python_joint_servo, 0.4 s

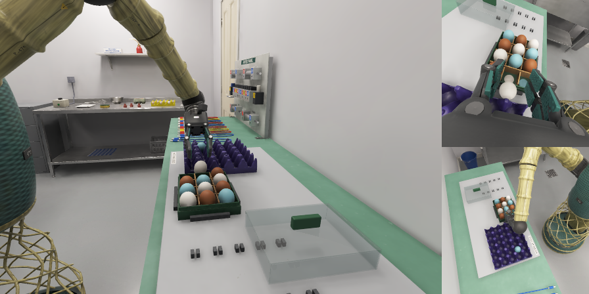R joints 131 8 35 97 -65 -96 -23, 718 -173 121, -14 -77 -62, -98 17 0, 53. Torso joints 546. Base. Camera 522 -869 355, 35 89 -30, 93 -36 0
arm.servo_j([2.293, 0.134, 0.608, 1.697, -1.130, -1.683, -0.409])
arm.gripper.move(0.053)
torso.move(0.546)
base.move(0.000, 0.000, 0.000)

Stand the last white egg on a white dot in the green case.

arm.servo_j([2.285, 0.129, 0.606, 1.684, -1.112, -1.696, -0.400])
